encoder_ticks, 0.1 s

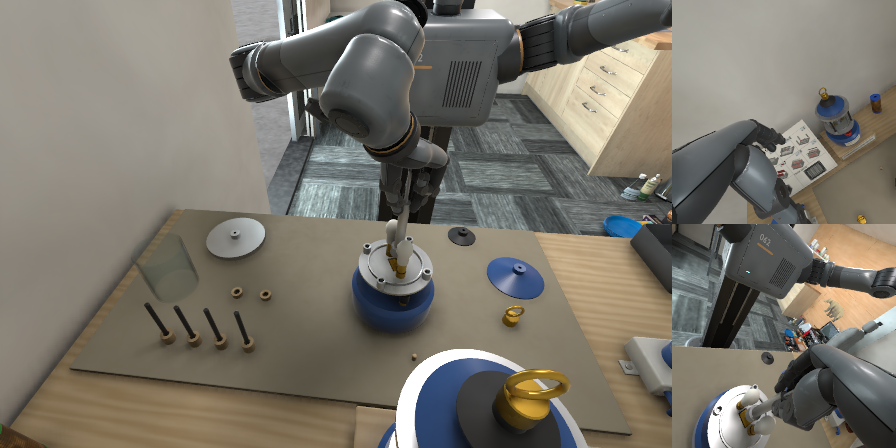R joints 80 52 -52 82 128 -102 -78, 547 -110 252, 1 2 -100, -70 72 1, 7, tips 17 34 123, 24 58 124, 6 57 124, -14 43 56. L joints 109 56 -57 65 -100 97 -148, 610 120 500, -1 0 -100, -100 0 1, 96, tips 17 13 122, 29 -106 123, 6 -107 125, -18 -107 121. Torso joints 649. Base. Camera 952 -176 562, -75 -7 -66, -8 100 -2
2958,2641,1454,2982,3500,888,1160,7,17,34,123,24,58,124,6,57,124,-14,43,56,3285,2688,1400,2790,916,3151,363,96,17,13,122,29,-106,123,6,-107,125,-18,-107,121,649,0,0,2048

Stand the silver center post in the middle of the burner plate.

2958,2642,1454,2983,3500,887,1161,0,18,49,118,23,51,122,6,50,121,-13,43,56,3285,2689,1401,2791,916,3151,364,96,17,13,122,29,-106,123,6,-107,125,-18,-107,121,649,0,0,2048
